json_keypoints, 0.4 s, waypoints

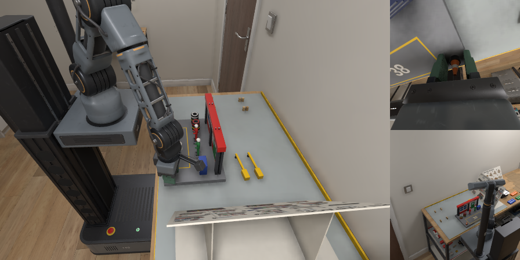R 320 -255 42, 0 0 -100, -22 -98 0, 36. Base. Camera 375 -661 609, 4 74 -67, 100 -5 1
{"arm": {"points": [320.4, -255.0, 162.1, 326.2, -227.6, 42.1, 313.9, -282.0, 42.0]}, "base": [0.0, 0.0, 0.000]}

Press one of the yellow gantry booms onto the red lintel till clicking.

{"arm": {"points": [319.7, -254.7, 178.9, 326.2, -227.6, 58.8, 314.1, -282.1, 58.9]}, "base": [0.1, 0.0, 0.000]}
